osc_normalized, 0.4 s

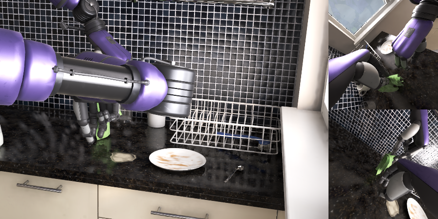R 608 283 66, 14 11 -98, 76 63 18, 23, tips 26 57 218, 41 106 219, 11 106 219, -17 71 115, -37 69 105. L 716 396 185, -7 8 -99, -54 83 10, 1, tips 25 -62 218, 41 -89 220, 11 -90 219, -18 -75 98, -39 -74 89. Camera -12 -1170 614, 52 81 -27, 85 -53 4

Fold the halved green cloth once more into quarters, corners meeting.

[0.000, 0.000, 0.000, 0.000, 0.000, 0.000, 0.72, 0.000, 0.000, 0.000, 0.000, 0.000, 0.000, 0.000, 0.000, 0.000, 0.000, 0.000, 0.000, 0.000, 0.000, 0.000, 0.036, -0.050, 0.002, 0.276, 0.179, -0.003, 1.00, 0.000, 0.000, 0.000, -0.001, 0.006, 0.001, 0.000, 0.000, 0.000, 0.000, 0.000, 0.000, 0.000, 0.000, 0.000]
